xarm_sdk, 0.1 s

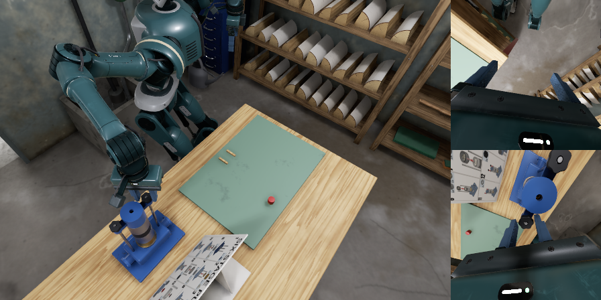R 149 -675 261, 0 0 -100, -99 -15 0, 35. L 271 98 273, 0 0 -100, 0 100 0, 110. Base. Camera 401 -994 937, -8 60 -79, 99 16 2
right.set_servo_cartesian([149.0, -674.7, 261.2, -179.9, 0.0, -81.6])
right.set_gripper_position(268)
left.set_servo_cartesian([271.3, 97.6, 272.8, -180.0, 0.0, -180.0])
left.set_gripper_position(850)
base.move(0.0, 0.0, 0.0)

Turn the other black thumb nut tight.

right.set_servo_cartesian([149.0, -674.8, 261.5, -179.9, 0.0, -93.9])
right.set_gripper_position(151)
left.set_servo_cartesian([271.3, 97.6, 272.7, -180.0, 0.0, -180.0])
base.move(-0.2, -0.1, 0.0)
